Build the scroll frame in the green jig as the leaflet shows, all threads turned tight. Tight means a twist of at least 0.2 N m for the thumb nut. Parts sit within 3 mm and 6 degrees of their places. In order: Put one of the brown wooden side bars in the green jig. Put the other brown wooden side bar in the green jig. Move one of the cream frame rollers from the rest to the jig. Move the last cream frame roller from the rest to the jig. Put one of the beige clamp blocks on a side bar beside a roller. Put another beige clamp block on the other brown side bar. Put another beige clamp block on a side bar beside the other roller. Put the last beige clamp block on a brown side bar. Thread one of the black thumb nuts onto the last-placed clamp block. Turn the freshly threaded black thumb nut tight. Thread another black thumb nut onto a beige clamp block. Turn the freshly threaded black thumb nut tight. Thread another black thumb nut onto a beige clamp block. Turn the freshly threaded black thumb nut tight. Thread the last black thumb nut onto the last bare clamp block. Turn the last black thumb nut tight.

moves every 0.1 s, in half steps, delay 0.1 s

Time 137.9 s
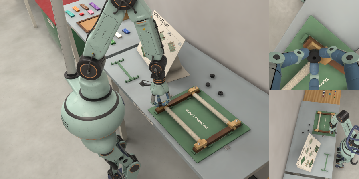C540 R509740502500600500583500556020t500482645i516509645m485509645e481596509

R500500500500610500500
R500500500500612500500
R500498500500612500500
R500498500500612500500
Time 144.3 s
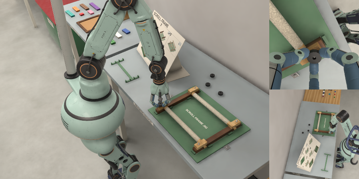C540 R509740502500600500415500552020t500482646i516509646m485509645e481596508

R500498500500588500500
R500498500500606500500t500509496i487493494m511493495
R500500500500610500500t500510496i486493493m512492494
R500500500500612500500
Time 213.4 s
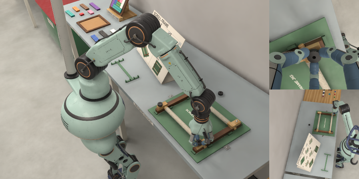C540 R549739439500600500408500539021t500482646i516509646m484510646e497618475

R500502500t500504498i494498498m503496498
Rt500501499i498499499m501499499
Rt500499500i501501500m499501500
Rt500497500i503502500m497502500
hold
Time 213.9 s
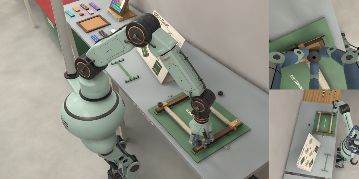C540 R549739439500600500408500539023t500480646i517510646m483510646e497618475

hold
R500500500500492500500t500497500i503502500m497501500
R500500500500454500500
R500500500500412500500
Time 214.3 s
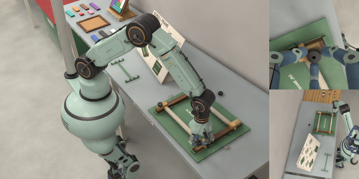C540 R549739439500600500405500532030t500477646i520511646m480512646e497618475

R500500500500394500500
R500500500500388500500
R500500500500388500500
R500500500500388500500
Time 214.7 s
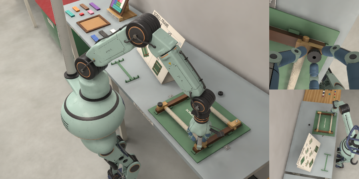C540 R549739439500600500410500456032t500476646i521512646m479512646e497618475

R500500500500388500500
R500500500500390500500
R500500500500388500500
R500500500500388500500
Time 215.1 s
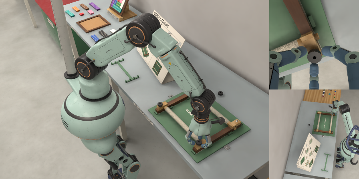C540 R549739439500600500472500404032t500476646i521512646m479512646e497618475

R500500500500388500500
R500500500500388500500
R500500500500388500500
R500500500500390500500
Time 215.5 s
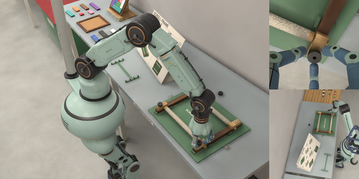C540 R549739439500600500552500415032t500476646i521512646m479512646e497618475

R500500500500388500500
R500500500500388500500
R500500500500388500500
R500500500498388500500
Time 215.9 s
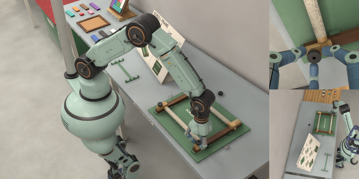C540 R549739439500600500598500480032t500476646i521512646m479512646e497618475

R500500500498388500500
R500500500500390500500
R500500500500388502500
R500500500500388500500
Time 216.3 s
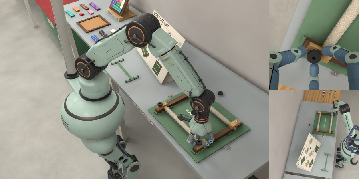C540 R549739439500600500580499559032t500476646i521512646m479512646e497618475

R500500500500390500500
R500500500498390500500
R500500500498388500500
R500500500500388500500
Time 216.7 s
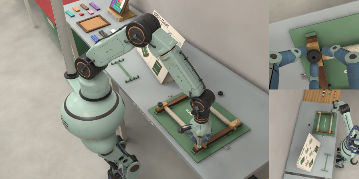C540 R549739439500600500511500599032t500476646i521512646m479512646e497618475

R500500500500388500500t500503499i495497498m505497498
R500500500500396500500t500499500i500499500m500501500
R500500500500436500500t500504499i495497498m505497498
R500500500500476500500t500508497i491495496m509495496
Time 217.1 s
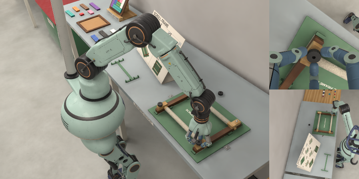C540 R549739439500600500439500579029t500477646i519511646m481511646e497618475

Rt500511496i486492494m513492494
Rt500506498i492495497m508495497
Rt500508497i490494495m510494495
R500500500500508500500
R500500500500548500500m510495495
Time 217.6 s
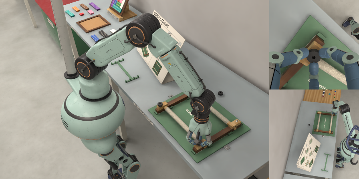C540 R549739439500600500435500576021t500481645i516509645m484509644e497618475

R500500500500588500500
R500500500500608500500
R500500500500612500500i489495495
R500500500500612500500
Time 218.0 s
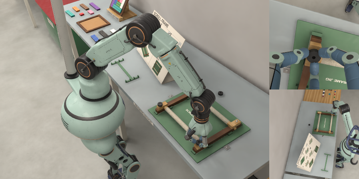C540 R549739439500600500483500598020t500481645i516508645m485509644e497618475

R500500500500612500500
R500500500500612500500
R500500500500612500500
R498500500502612500500
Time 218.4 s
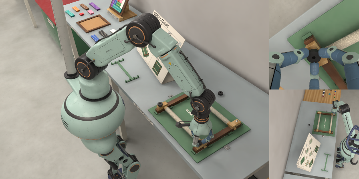C540 R549739439500600500561500579020t500481645i516508645m485509644e497618475

R498500500502614500500
R500500500500612500500
R500500500500610500500t500507497m509493495
R500500500500612500500
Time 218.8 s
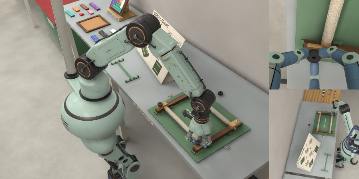C540 R549739439500600500600500508020t500481645i516509645m485510644e497618475

R500500500500612500500
R500500500500610498500
R500500500500610498500
R500500500500610500500
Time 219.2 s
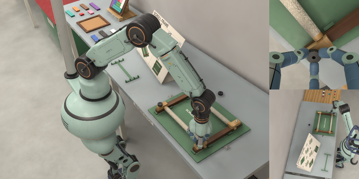C540 R549739438500600500573500432020t500481645i516509645m485509644e497618475

R500500502500610500500
R500500502500610500500
R500500500500610500500
R500500500500610500500
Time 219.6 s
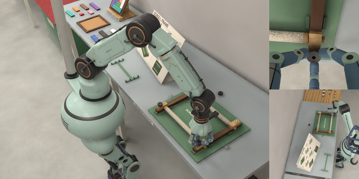C540 R549739439500600500500500400020t500481645i516509645m485509644e497618475

R500500500500612498500
R500500500500612498500
R500500500500612500500
R502500500500612500500
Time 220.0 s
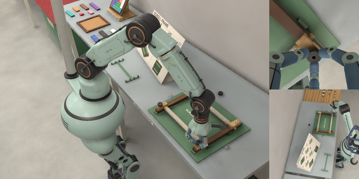C540 R549739438500600500426500433020t500481645i516509645m485509644e497618475

R502500500500610500500
R500500500500610500500
R500500500500604500500
R500500500500566500500
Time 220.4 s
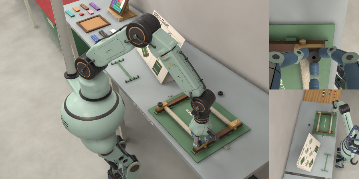C540 R549739439500600500400500509020t500481645i516509645m485509644e497618475

Ri488496494m509493495
hold
hold
Rt500504499i494497498m505497498
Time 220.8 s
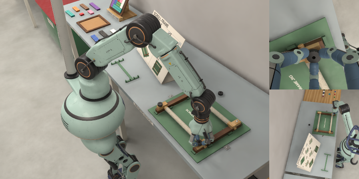C540 R549739439500600500407500537020t500481645i515509645m484509644e497618475

Rt500500501i500499500m501500500
R500500500500476500500t500498500i502501500m499501500
R500500500500432500500
R500500500500400500500
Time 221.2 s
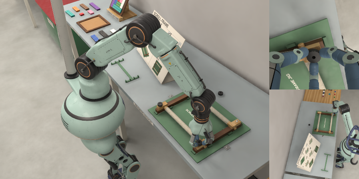C540 R549739439500600500403500524024t500479646i517510645m483509645e497618475

R500500500500390500500
R500500500500388500500i500499500
R500500500500388500500
R500500500500390500500
